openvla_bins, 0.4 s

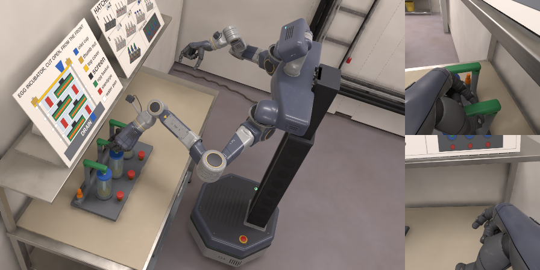R -67 -326 1914, -48 86 17, -83 -50 23, 42, tips 15 7 125, 15 87 125, 6 43 74, -10 40 66, -22 39 59. L -360 33 1609, -75 30 59, 25 -70 67, 8, tips 16 -30 124, 16 -61 126, 7 -44 67, -10 -40 59, -21 -39 54. Base. Camera 2344, 17 -64 -75

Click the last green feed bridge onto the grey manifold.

128 128 128 128 128 128 112 128 128 128 128 128 128 128 128 128 128 128 128 128 128 128 128 127 126 128 128 128 0 128 133 130 127 123 131 128 127 126 127 126 126 128 127 127 128 128 128
